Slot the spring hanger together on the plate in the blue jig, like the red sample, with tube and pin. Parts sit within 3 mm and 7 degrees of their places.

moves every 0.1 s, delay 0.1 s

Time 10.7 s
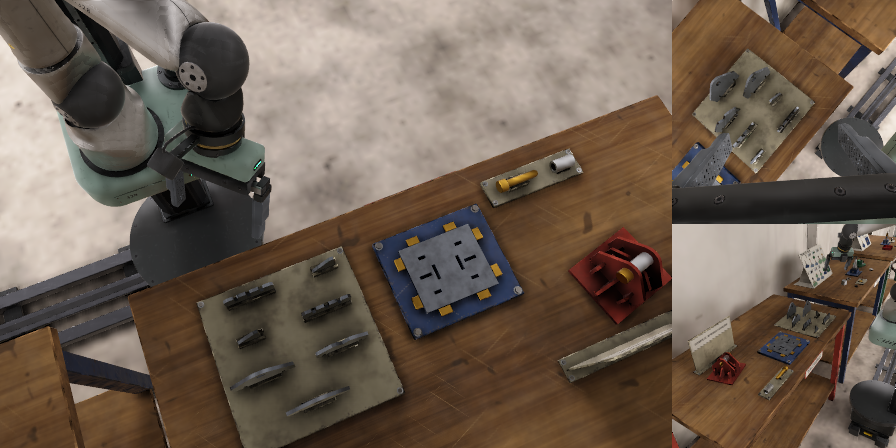C570 R461679315488591460408505539110e392612384

hold
B500500504
B500500515
B500500530
B500500544
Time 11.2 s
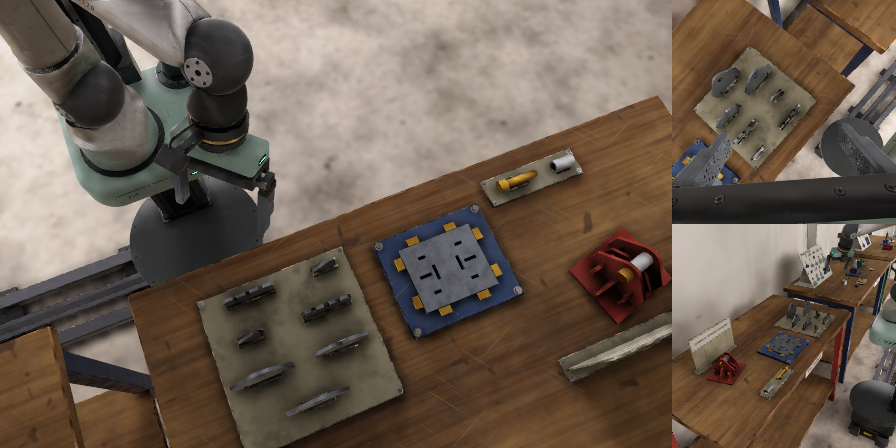C570 R464679317489591460407505536110e392612384

B500500555
B500500564
B500500569
B500500570
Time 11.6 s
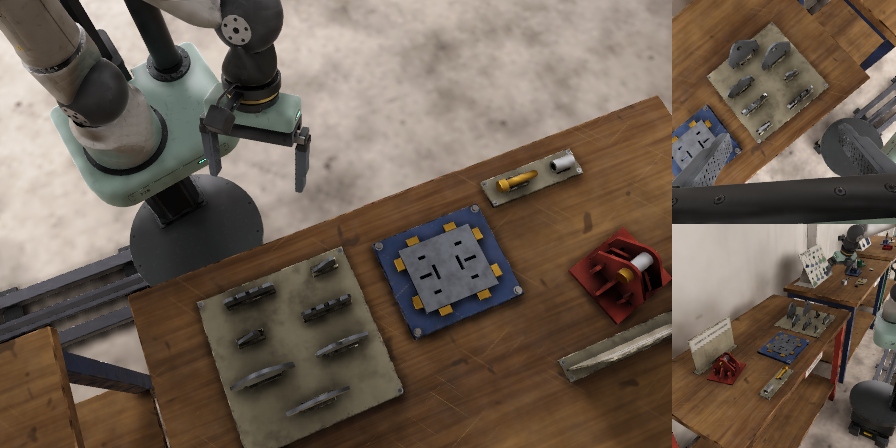C570 R476679331496591459402505519110e393612384

B500500568
B500500563
B500500554
B500500543
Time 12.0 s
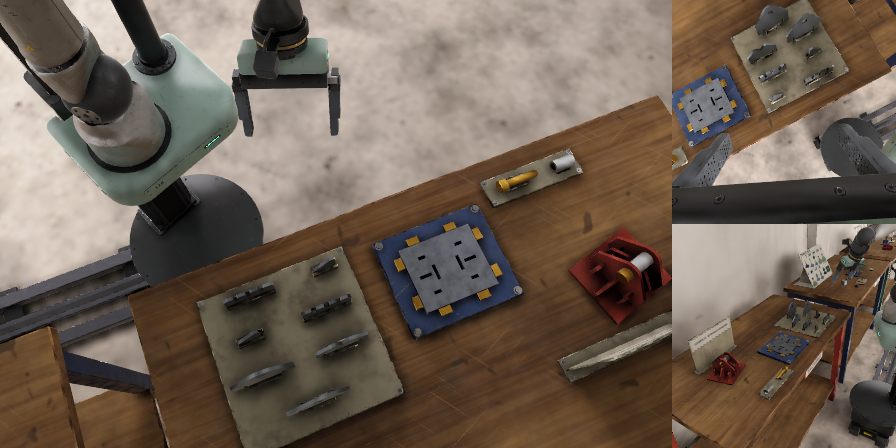C570 R486679349505591459400504498110e394612385

B500500529
B500500515
hold
hold
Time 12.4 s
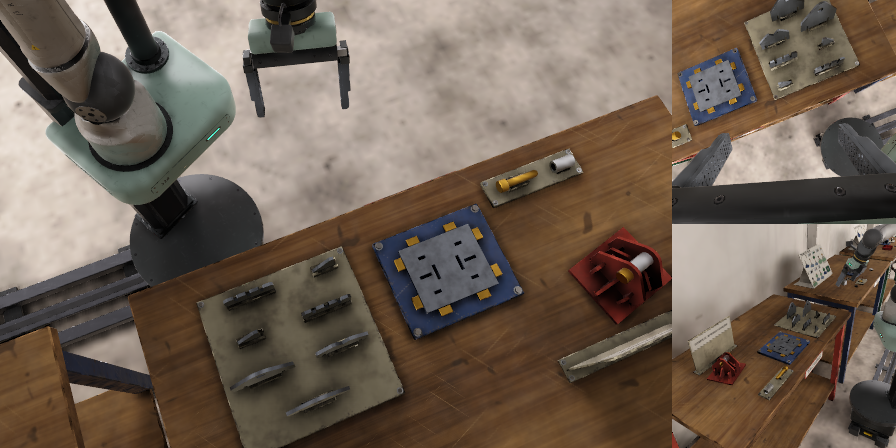C570 R489679357508591459401505490110e395612385

hold
hold
R500499500500500500460
R499495498499502500460
R498492495499505500460
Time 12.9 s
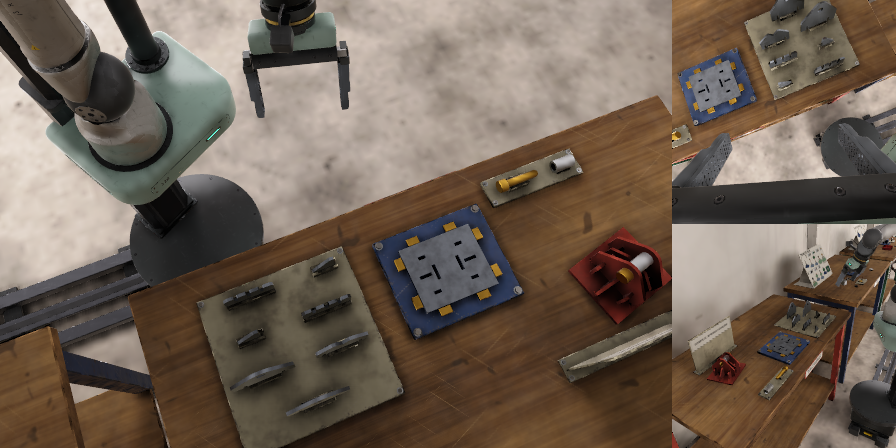C570 R489679356508591459401505491103e395612385

R496497489499506500460
R495504484498507501466
R494509482497510501500
R493513481497514501500
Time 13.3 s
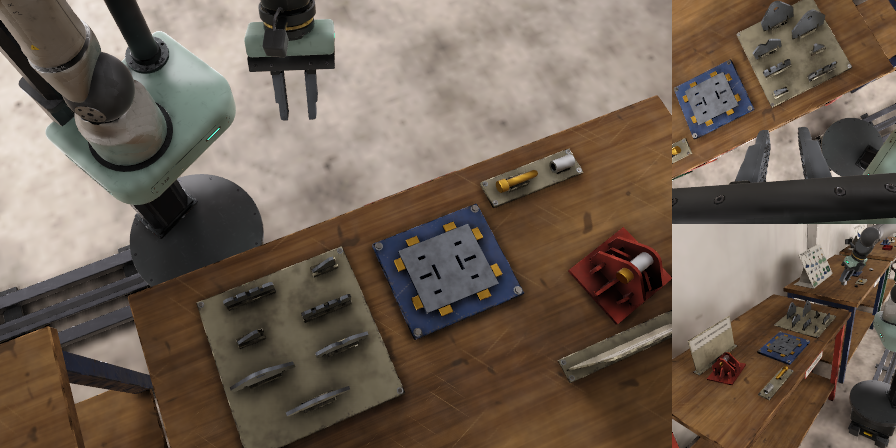C570 R487678352504590457400504499029e396612385

R490521476497516502500
R489528470496516502500
R488532467496516501500
R487533466496516502500
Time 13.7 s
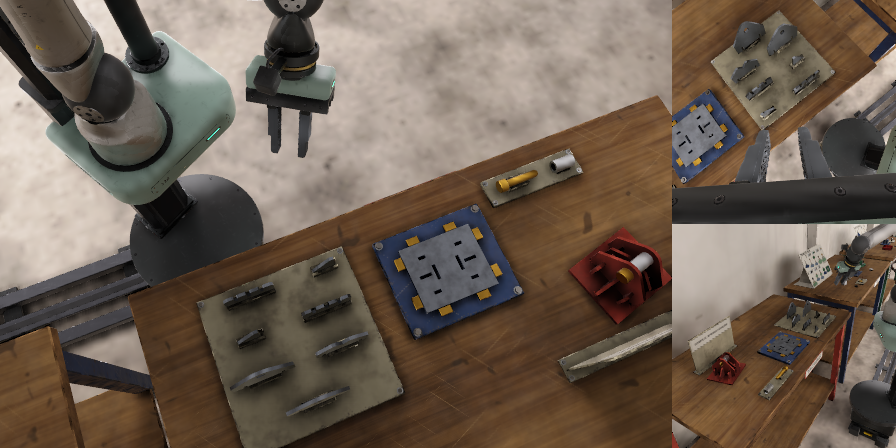C570 R483687341491588453403502522029e403612384

R488533466496516502500
R488533466497516502500
R487533467497516502500
R487533467497516502500
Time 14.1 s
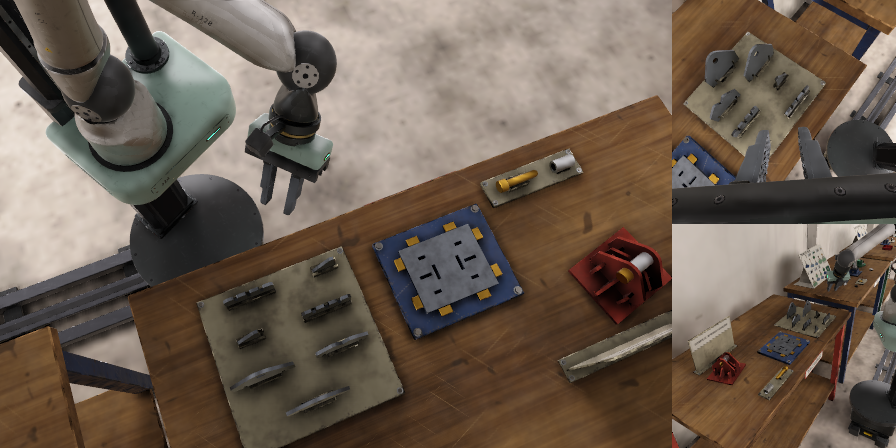C570 R478702326477585452411501546029e415613380

R487533467497515503500
R487533467497515503500
R487533467497516503500
R488533468498516503500
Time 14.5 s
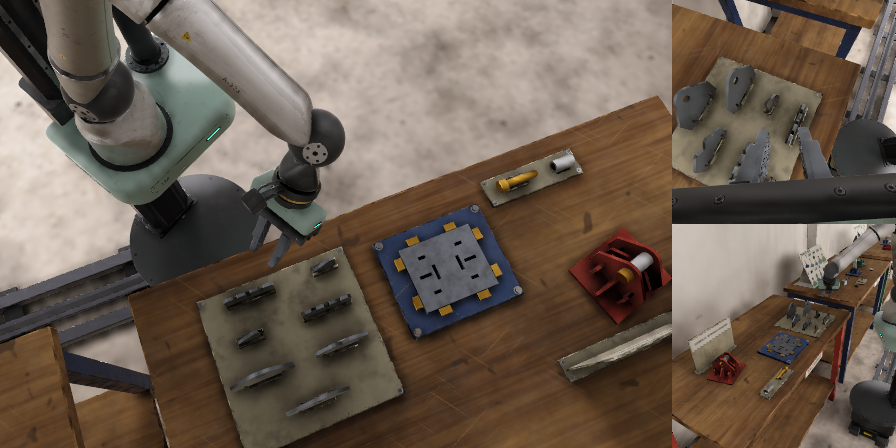C570 R472717311462581456425501566029e430617372

R489532470498516503500
R489529473497516503500
R490524478497515503500
R492520484498514503500
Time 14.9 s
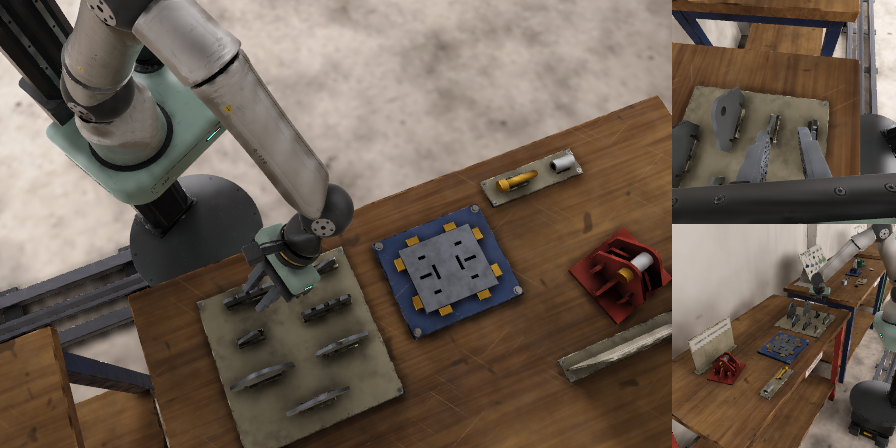C570 R467732297447578465444500583029e446627362

R494522485499510502500
R495525485499505501500
R496521490500504501500
R498515495500503501500
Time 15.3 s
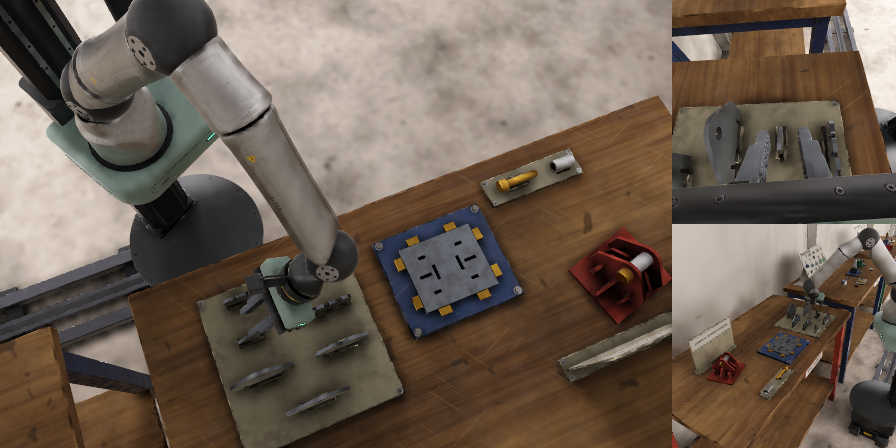C570 R464742290440575472458500591029e455635354

R500508498
R500502500
hold
hold
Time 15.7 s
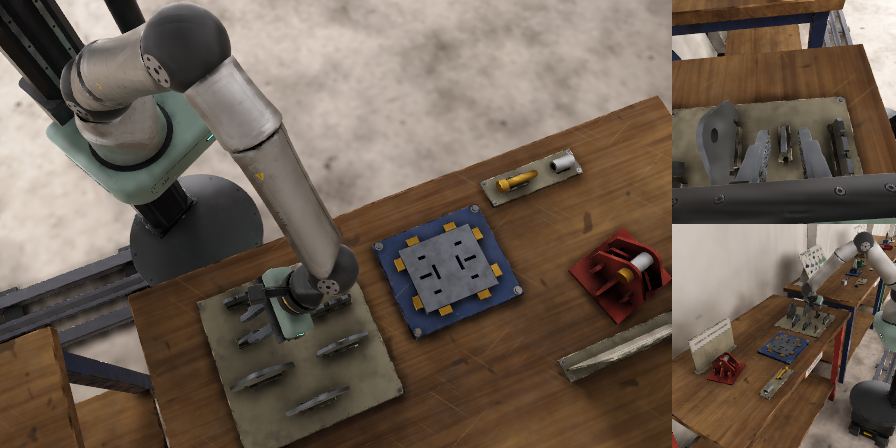C570 R464746288438574474461500592029e458638351

R498508499500501499500
R497516498500501499492
R496522497
R496523498
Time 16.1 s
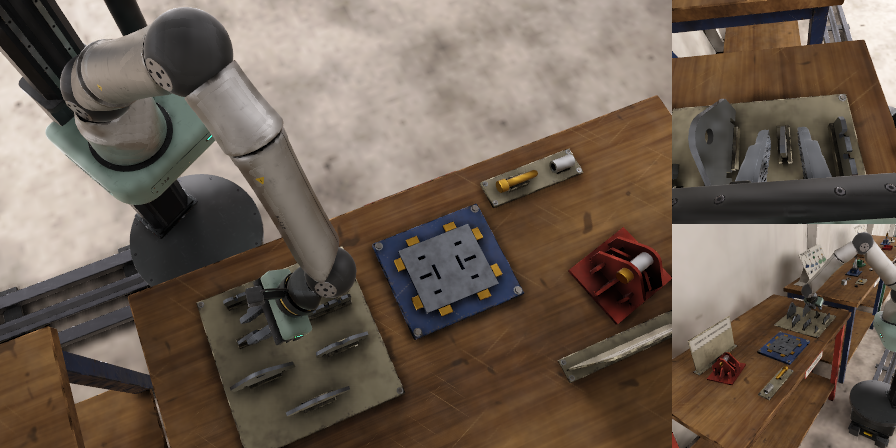C570 R463750288439575474462500592020e459640350

R496521498
R497516498
R499508499
R500502500500501500500
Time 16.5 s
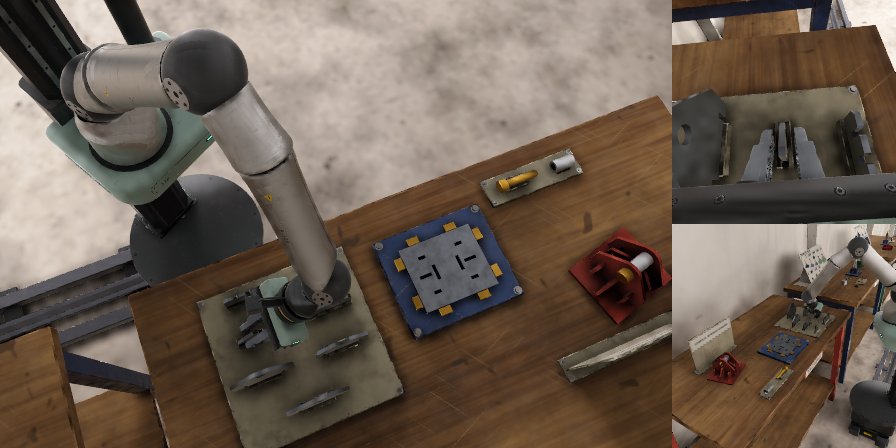C570 R461759287439575474462500592021e462645347

hold
R500500500500500500480
hold
hold
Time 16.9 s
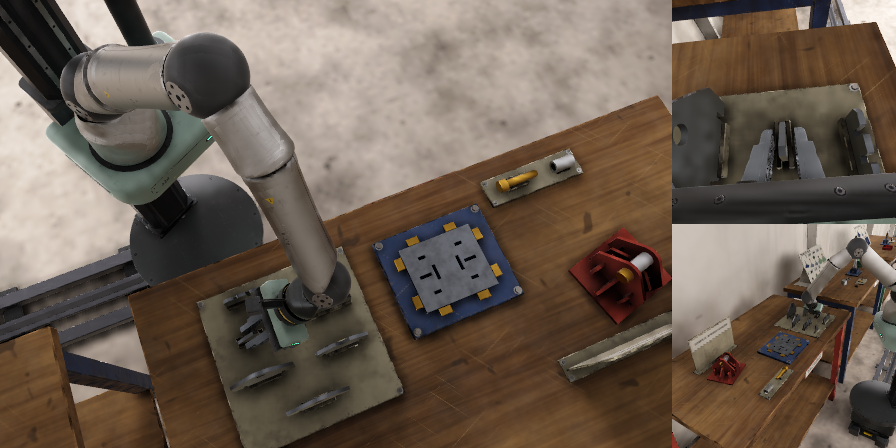C570 R461759287438575475462500593013e462645347

hold
hold
hold
R500493501
R500487501
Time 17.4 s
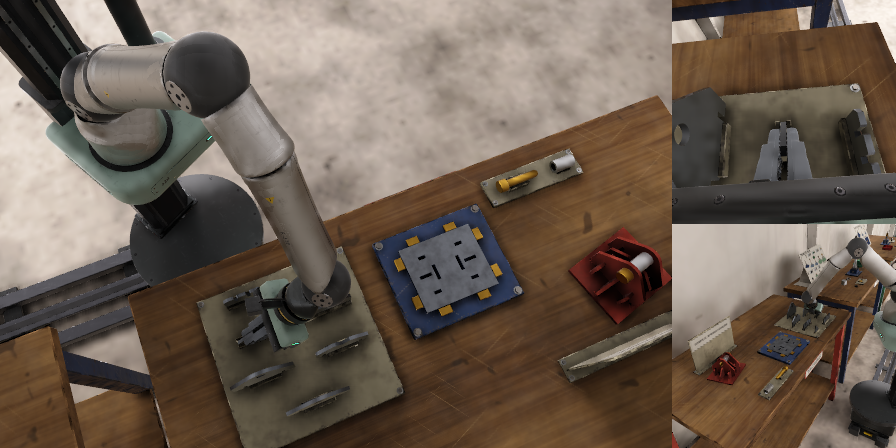C570 R461759287439575474462500592006e462645347

R500487500500498500500
R500489500500495500500
R503487499500491500500
R506483499500488500500
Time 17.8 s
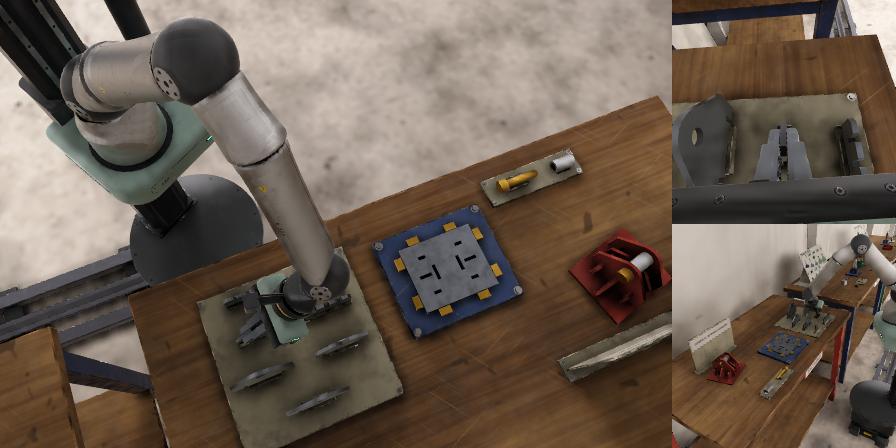C570 R462753287440575471457500590006e460642349

R511480501500485500500
R516480503500483500500
R518485504500482501500
R518490503500482500500e496491516
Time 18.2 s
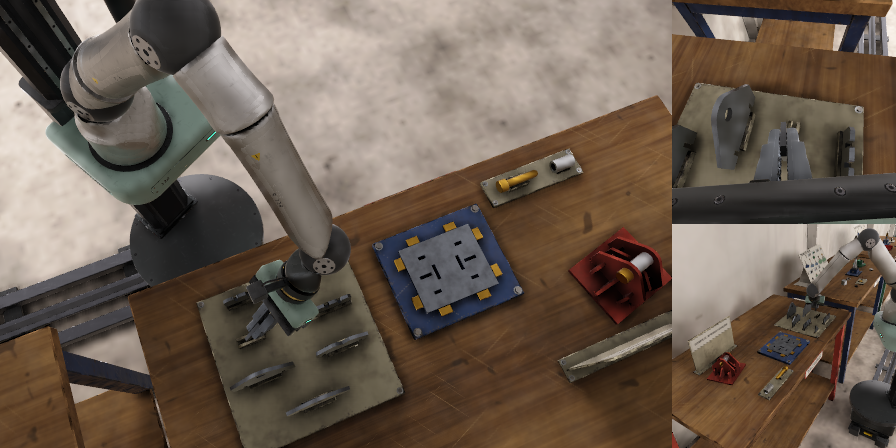C570 R467745288449575458437500577006e455635355

R517494503500482500500e496492515
R515496503499481500500
R517498503499481500500
R520498505500482500500
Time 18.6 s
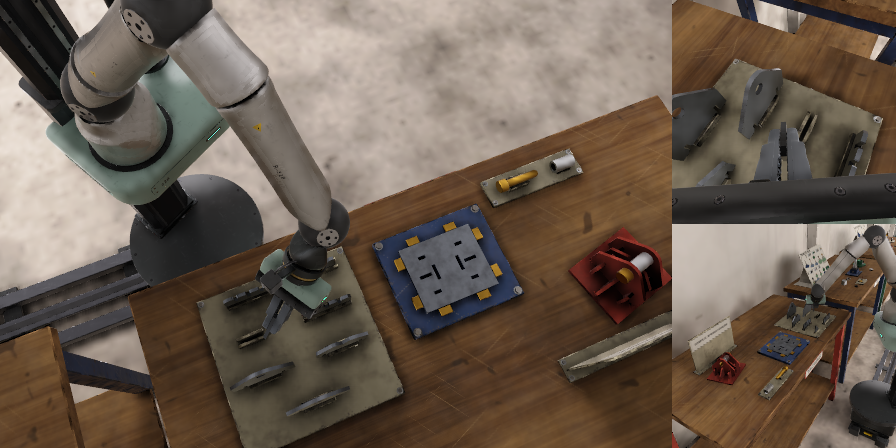C570 R475742289463574444417500556006e453631361

R523499507500482500500
R526499507500482500500
R527499508500482500500
R527500508500482500500
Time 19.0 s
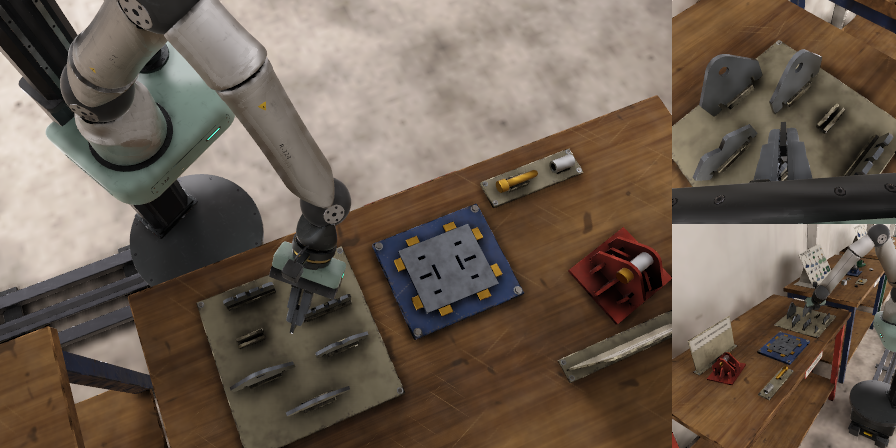C570 R486742292480574436405500530006e452629365

R527500508500482499500
R527500508500481499500
R527499509500481500500
R527499509500482500500
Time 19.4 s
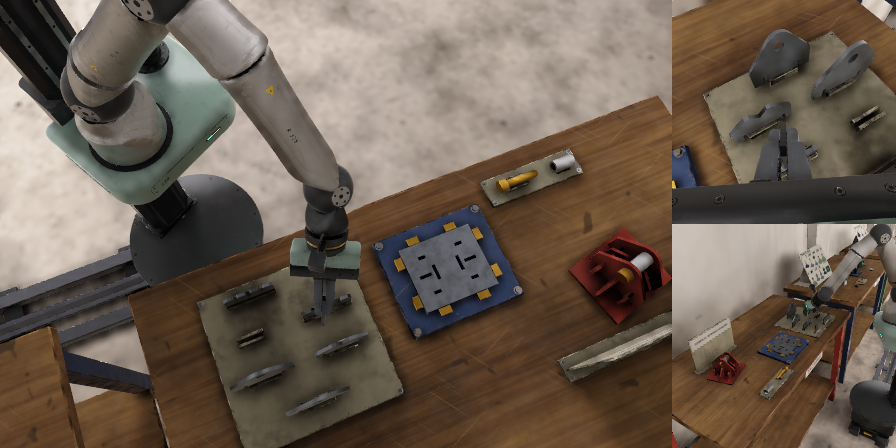C570 R498742296499574433400500502006e451628368

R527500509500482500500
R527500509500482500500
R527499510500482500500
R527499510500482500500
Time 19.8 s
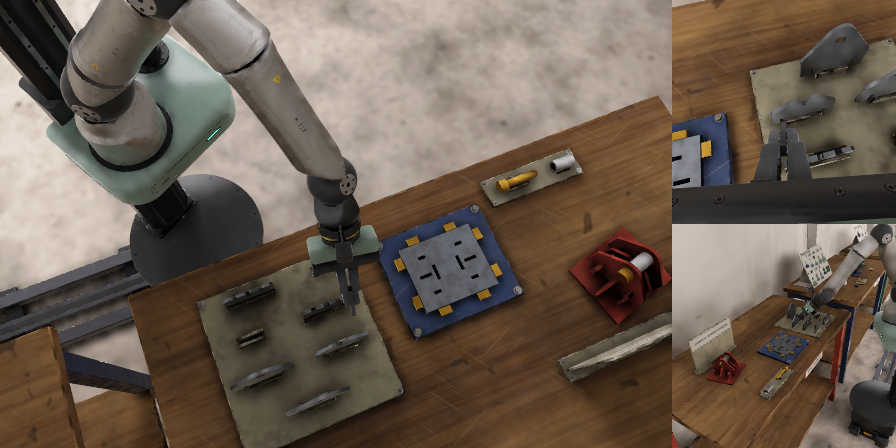C570 R510742300517574435403500474006e452628369

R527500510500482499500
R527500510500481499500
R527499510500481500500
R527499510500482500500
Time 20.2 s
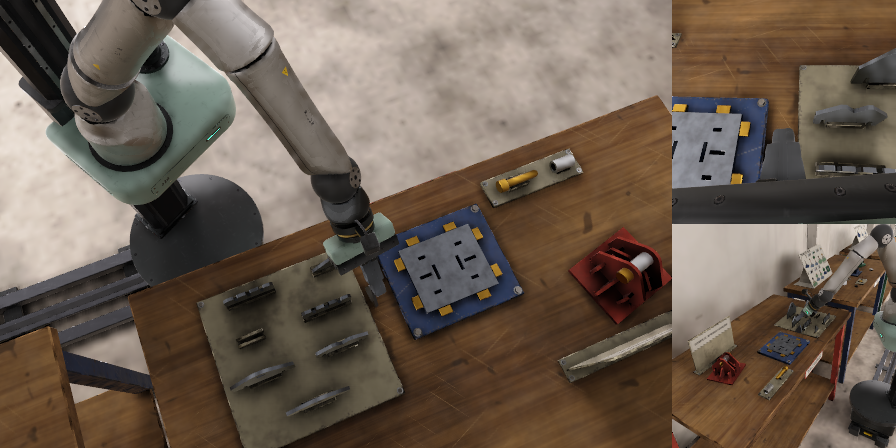C570 R522742305535574443415500448000e453629370

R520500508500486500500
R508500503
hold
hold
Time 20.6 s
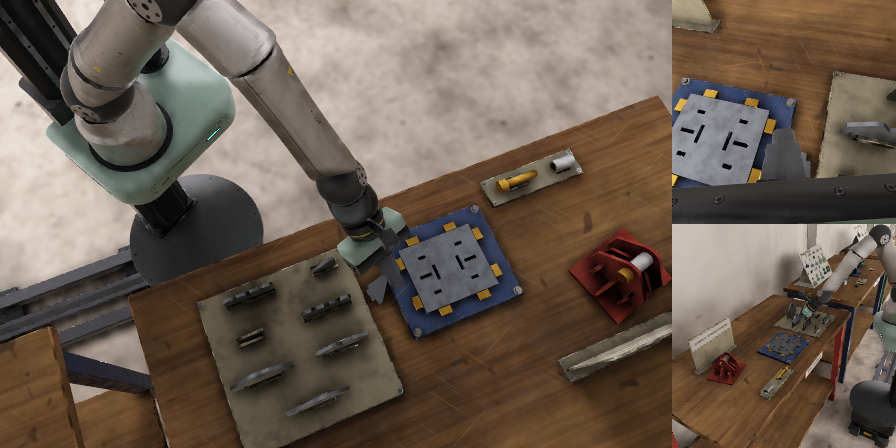C570 R529742308543574449424500435000e453629368

R500500500
R500500500500500500540
R500499500501498501540
R500498500502495502540
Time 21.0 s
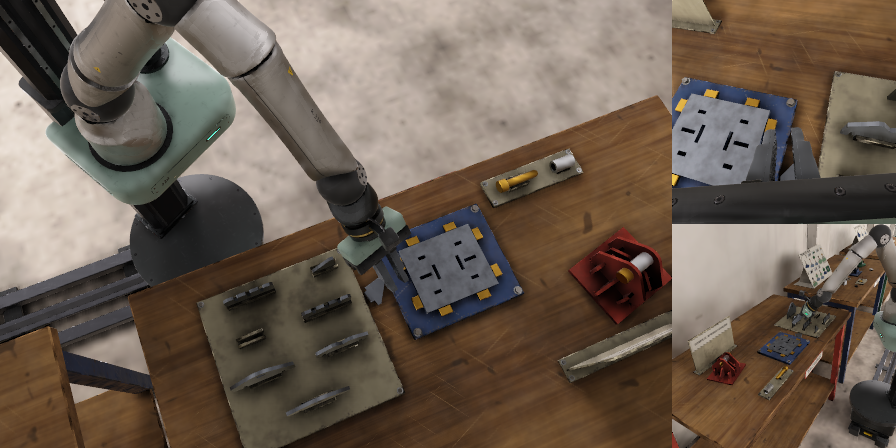C570 R529742308544575450425500434030e453629368

R500498502503492504524
R501496502504488505500e514504533
R502494504504486506500e517507536
R500493504505485507500e510505520
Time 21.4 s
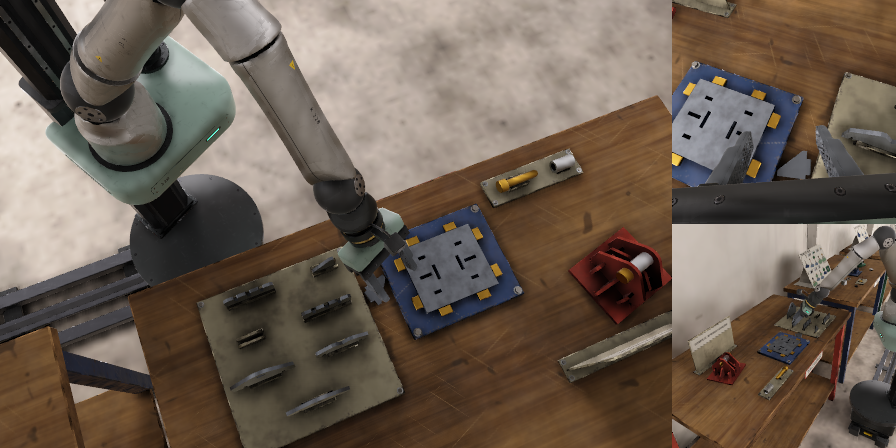C570 R529740308546580460436499424064e455630375

R498495501506485508500e504503504
R498497502505485508500e502503496
R498499503504486507500
R498500501504487506500
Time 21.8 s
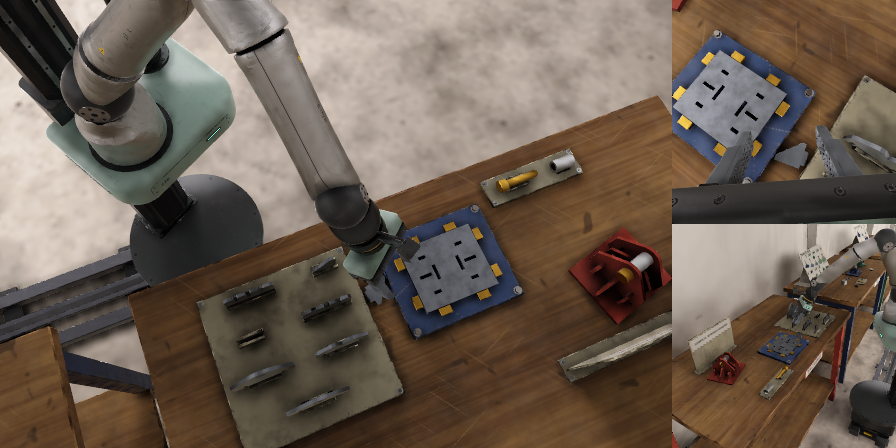C570 R528738310543587477455498411064e458632379

R499501501503489505500
R499501502502490505500
R498502501502488507500
R497504500502486508500
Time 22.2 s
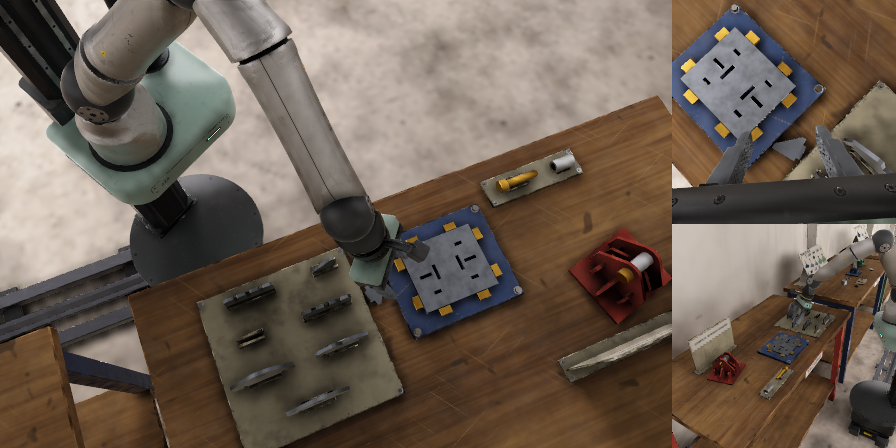C570 R528739310538592488472499404064e459633376

R497505501502486507500
R497505501502488506500
R498504501501492505500
R499503501501494504500
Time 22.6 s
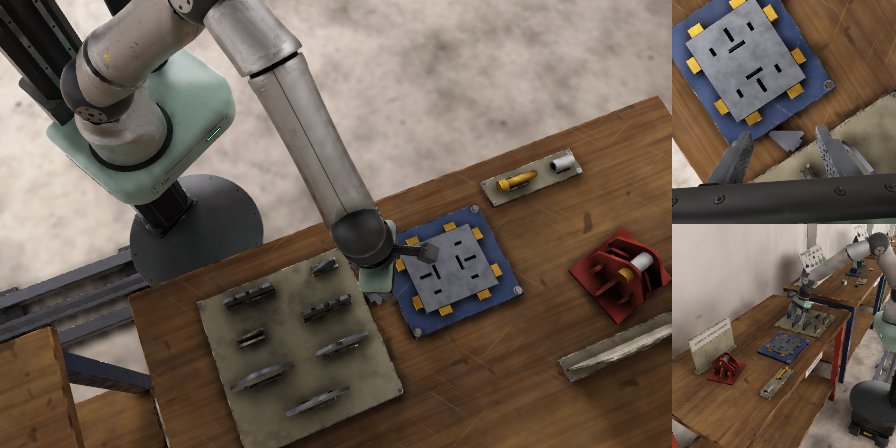C570 R526741311529596497491499400064e462636373

R498503500500494504500
R498504499500493504500
R498506501500490505500
R497507500499487507500
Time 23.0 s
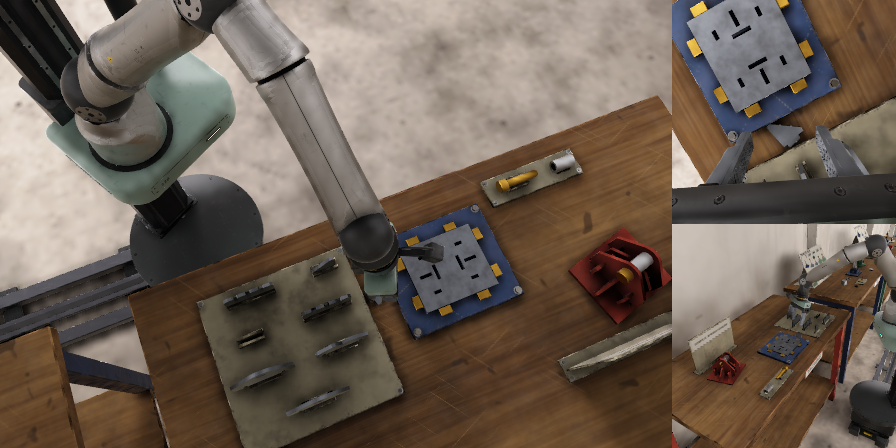C570 R525742311523597500502499400064e464638372

R496508500499485509500
R496508500499484509500
R496509499498484509500
R496508499497485509500
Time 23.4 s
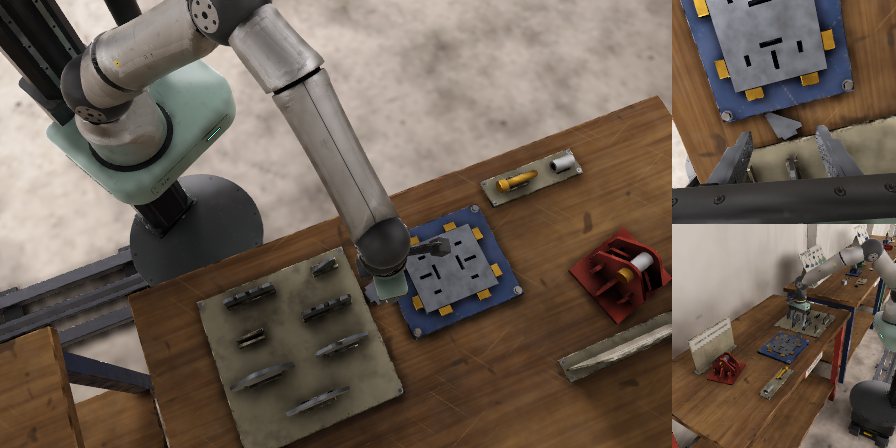C570 R524746311510599502526499403064e468642371

R497508499497485508500e512511505
R498508499497484508500e515515511
R499507500496485508500e515516514
R498507499496487507500e513515514
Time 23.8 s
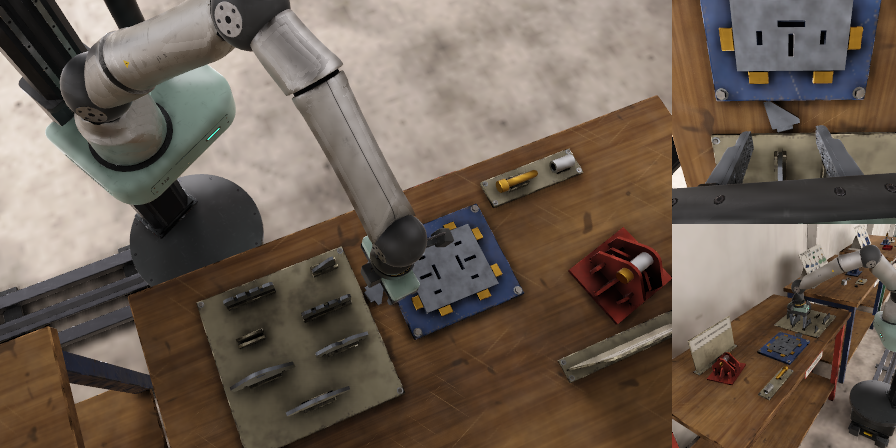C570 R523750310497600498548499412064e474647373

R498505499498491505500e510512511
R499503499499494503500e507509508
R500501500499496502500
R500501500
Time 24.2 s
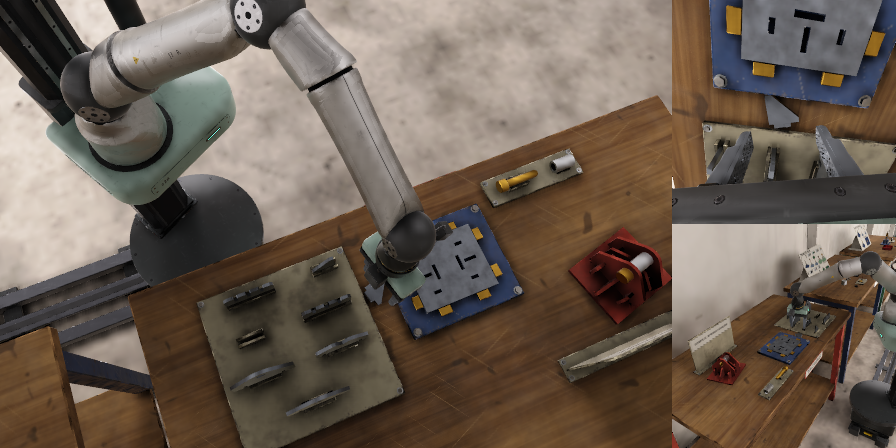C570 R522751310491599494559500420064e478653378

hold
hold
R500497500498501502492
R499494499496500504500e506507512
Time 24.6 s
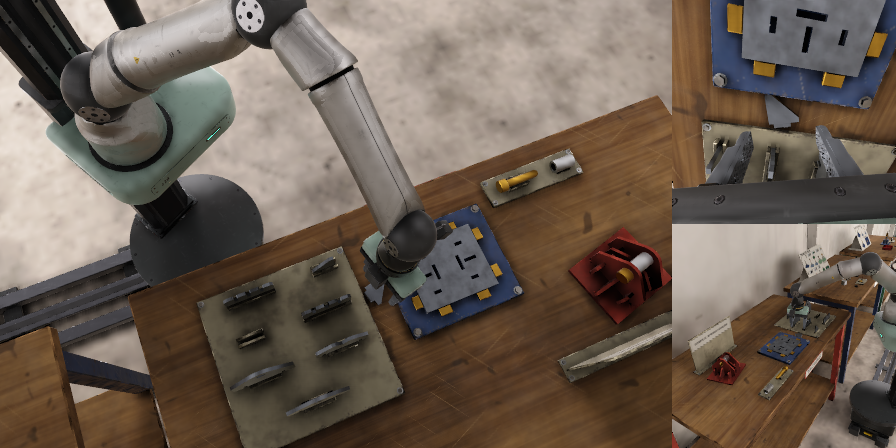C570 R522751310490599493560500420064e479653379

R498490499494500507500e510514519
R498488499493500510500e512519522
R499490500493499511500e513522521
R499493500493499510500e513524519
